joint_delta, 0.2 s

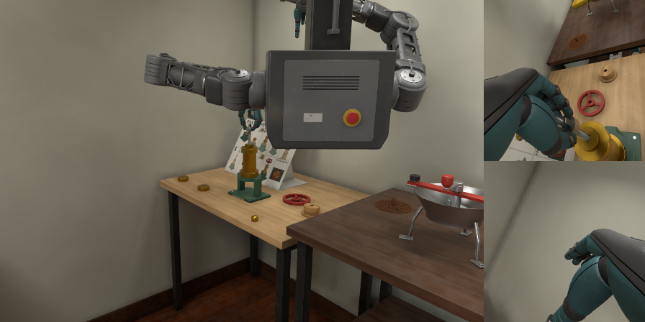R joints 125 16 -75 94 57 -102 80, 517 15 694, 52 1 -85, 84 -19 51, 96, tips 15 -12 123, 21 106 124, 4 106 125, -13 107 122. L joints 110 61 -113 105 -47 68 108, 456 211 300, 0 0 -100, 26 97 0, 20, tips 15 -30 124, 24 -65 125, 6 -64 124, -10 -40 58. Torso joints 407. Base. Camera -1128 220 564, 97 1 -25, 1 -100 0

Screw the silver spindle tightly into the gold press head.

R500500501499501500499500t500500500i500500500r500500500 L465417527415533655278485t503475490i498512496m500510496r500500499 B500500500
